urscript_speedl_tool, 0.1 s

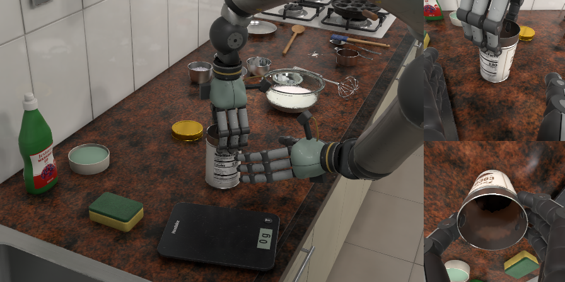R 40 634 1113, 0 100 0, 32 0 -95, 71, tips 0 -47 145, 23 35 146, 0 42 146, -23 34 146. L 123 631 1042, -75 32 59, 62 1 78, 126, tips 0 76 145, 23 -74 147, 0 -74 147, -23 -74 147. Camera 1657, 1 50 87, 100 -2 0

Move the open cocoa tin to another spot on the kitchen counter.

speedl(in_tool([0.000, 0.000, 0.000, 0.00, 0.00, 0.00]), a=5) # right
rq_move(142) # right
set_thumb([0.000, -0.038, 0.014]) # right
set_index([0.000, 0.027, 0.005]) # right
set_middle([0.000, 0.028, 0.010]) # right
set_ring([0.000, 0.023, 0.005]) # right
speedl(in_tool([0.000, 0.000, 0.000, 0.00, 0.00, 0.00]), a=5) # left
rq_move(0) # left
set_thumb([0.000, 0.000, 0.000]) # left
set_index([0.000, 0.000, 0.000]) # left
set_middle([0.000, 0.000, 0.000]) # left
set_ring([0.000, 0.000, 0.000]) # left
